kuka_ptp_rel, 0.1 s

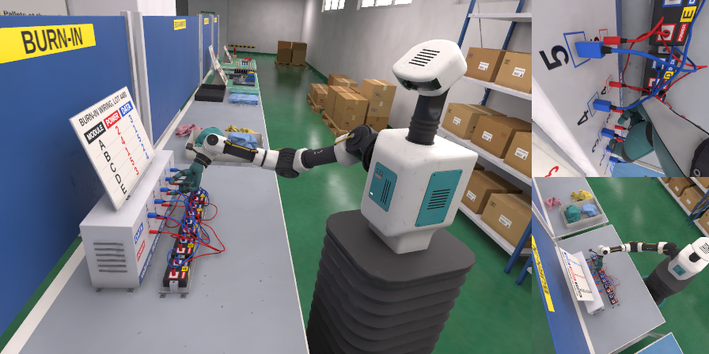R joints 32 50 66 83 -74 123, 583 -504 1025, 80 60 -5, -2 -5 -100, 18, tips 16 24 124, 15 70 125, 6 44 69, -10 41 61, -22 41 55. Torso joints 402. Base. Camera 620 596 1619, -31 -84 -44, -95 31 8

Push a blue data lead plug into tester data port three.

PTP_REL {A1 -4.16, A2 3.39, A3 2.14, A4 4.45, A5 2.02, A6 -0.23}
GRIP(17.3)
